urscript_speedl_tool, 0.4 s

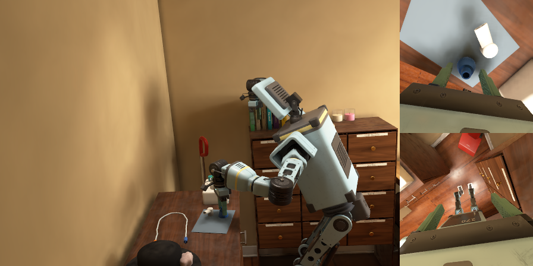R 284 517 2173, 0 100 0, 43 0 90, 110. L 30 800 1612, 0 100 -1, -20 1 98, 62. Base. Camera 837, -2 25 97, 100 10 0

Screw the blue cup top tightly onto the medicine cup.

speedl(in_tool([0.000, 0.000, 0.000, 0.00, 0.00, 0.00]), a=5) # right
rq_move(0) # right
speedl(in_tool([0.002, 0.001, 0.046, 0.00, 0.00, 0.00]), a=5) # left
rq_move(112) # left
set_base([0.000, 0.000, 0.000])
